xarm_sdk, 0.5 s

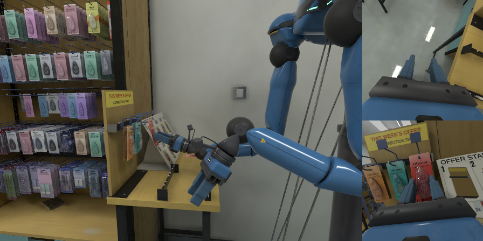R 635 -180 204, 94 -3 33, -3 -100 0, 36. L 429 195 117, 55 14 -82, 24 -97 0, 40. Base. Camera 384 719 410, 15 -98 -14, -99 -15 -2
right.set_servo_cartesian([635.4, -179.6, 203.9, 0.8, -70.8, 177.4])
right.set_gripper_position(327)
left.set_servo_cartesian([429.3, 195.3, 117.4, -180.0, -34.7, 13.8])
left.set_gripper_position(362)
base.move(0.0, 0.0, 0.0)

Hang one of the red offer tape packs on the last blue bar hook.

right.set_servo_cartesian([655.1, -179.9, 199.4, 0.5, -66.4, 177.6])
right.set_gripper_position(237)
left.set_servo_cartesian([429.4, 195.4, 117.4, -179.9, -34.7, 13.8])
